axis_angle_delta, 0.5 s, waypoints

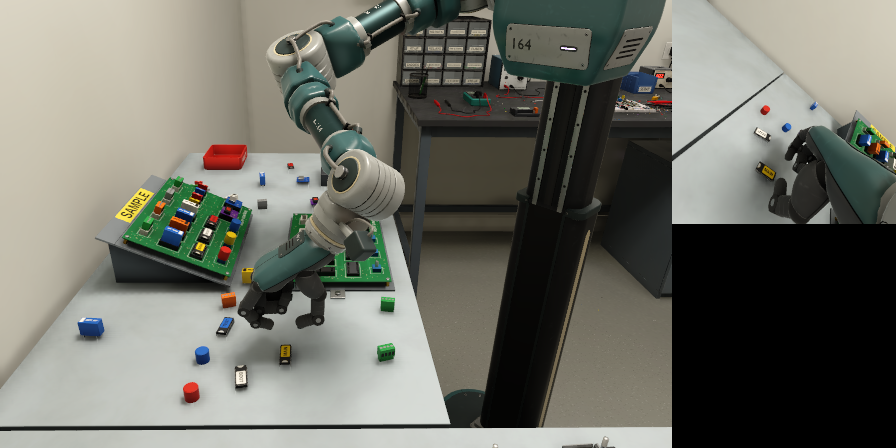R 571 -32 39, -1 0 -100, 81 -59 -1, 15, tips 17 26 106, 17 68 108, 6 44 74, -10 40 66, -21 39 60. Base. Camera 876 420 456, -59 -68 -44, -76 65 1

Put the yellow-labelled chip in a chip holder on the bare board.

position: -0.1 -0.2 -4.5; rotation: 0.01 -0.07 -1.00 1.2; gripper: 1.5; thumb: 0.0 0.0 0.0; index: 0.0 0.0 0.0; middle: 0.0 0.0 0.1; ring: 0.0 0.0 0.1; little: 0.0 0.0 0.0
base: 0.0 0.0 0.0
